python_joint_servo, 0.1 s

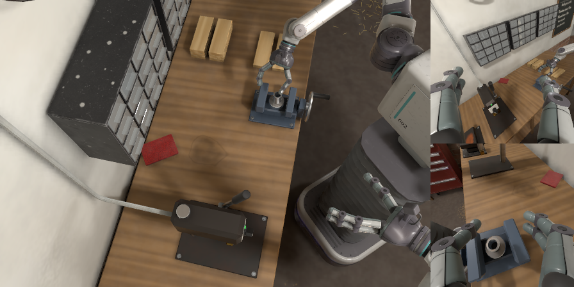R joints 89 140 -116 132 123 -35 22, 248 -511 209, 68 38 -63, 49 -87 0, 73, tips 0 -46 146, 12 44 146, -12 44 146. L joints 61 39 -25 109 -77 65 -125, 449 45 679, 27 -94 -23, -94 -19 -29, 126, tips 0 75 145, 12 -74 147, -12 -74 147. Torso joints 458. Camera 793 112 1562, -16 -36 -92, -85 52 -6
right.servo_j([1.547, 2.446, -2.019, 2.302, 2.141, -0.610, 0.377])
right.gripper.move(0.073)
right.move_thumb(0.000, -0.046, 0.146)
right.move_index(0.012, 0.044, 0.146)
right.move_middle(-0.012, 0.044, 0.146)
left.servo_j([1.066, 0.686, -0.442, 1.897, -1.347, 1.135, -2.173])
left.gripper.move(0.126)
left.move_thumb(0.000, 0.075, 0.145)
left.move_index(0.012, -0.074, 0.147)
left.move_middle(-0.012, -0.074, 0.147)
torso.move(0.458)

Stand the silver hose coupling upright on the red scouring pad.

right.servo_j([1.424, 2.526, -2.060, 2.367, 2.219, -0.445, 0.301])
right.gripper.move(0.072)
left.servo_j([1.067, 0.685, -0.442, 1.895, -1.347, 1.136, -2.173])
